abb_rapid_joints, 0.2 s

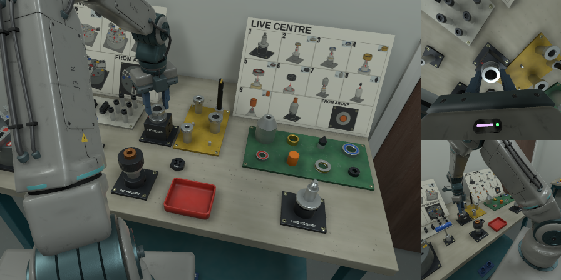R joints -21 37 -30 100 24 50 -52, 580 -9 102, -1 0 -100, 53 -85 -1, 41. Torso joints 553. Base. Camera -115 -136 635, 73 -3 -68, 0 -100 4
MoveAbsJ [-21.0,37.3,-30.5,99.8,24.0,50.1,-52.1], vmax, fine, tool0;
g_MoveTo 41.4;
Set_torso [553.5];
Set_base [0.0,0.0,0.0];

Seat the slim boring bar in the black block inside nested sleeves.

MoveAbsJ [-20.5,38.3,-29.7,100.4,24.6,48.4,-52.7], vmax, fine, tool0;
g_MoveTo 1.3;
Set_base [0.1,0.0,0.0];
